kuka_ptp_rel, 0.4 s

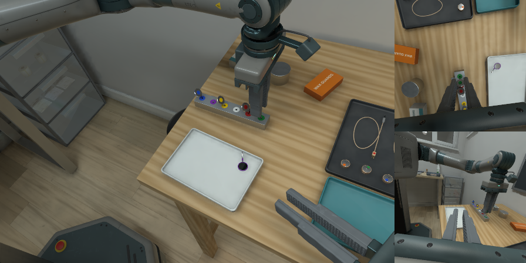R joints 68 33 -63 57 -35 96 -90, 648 -135 150, -42 88 -21, 90 43 0, 14. L joints 82 22 -78 77 -100 97 9, 706 121 61, 0 1 -100, -71 -71 0, 21. Torso joints 624. Camera 538 -269 572, 3 59 -81, 96 -25 -15

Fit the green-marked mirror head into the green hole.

L: PTP_REL {A1 -0.26, A2 0.03, A3 -0.11, A4 -0.01, A5 -0.19, A6 -0.27, A7 -0.05}
L: GRIP(0.2)
